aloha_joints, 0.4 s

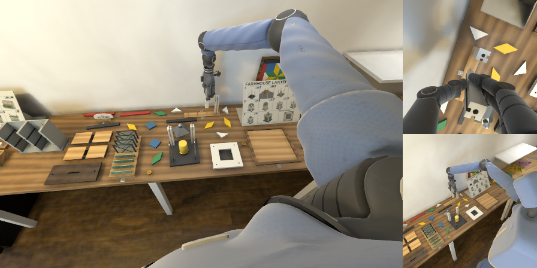R joints 92 35 -119 58 -67 15 -62, 958 -452 176, 0 -1 -100, -100 2 0, 7, tips 0 -16 176, 15 6 176, -15 22 178. Torso joints 878. Base. Camera 130 -39 889, 58 -26 -77, -40 -91 0
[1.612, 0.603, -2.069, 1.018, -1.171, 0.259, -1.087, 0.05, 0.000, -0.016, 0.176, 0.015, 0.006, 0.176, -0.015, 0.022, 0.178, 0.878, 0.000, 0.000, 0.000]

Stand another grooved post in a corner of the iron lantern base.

[1.744, 0.645, -2.067, 1.143, -1.268, 0.275, -1.042, 0.00, 0.000, 0.000, 0.168, 0.015, -0.001, 0.173, -0.015, 0.003, 0.171, 0.878, 0.000, 0.000, 0.000]
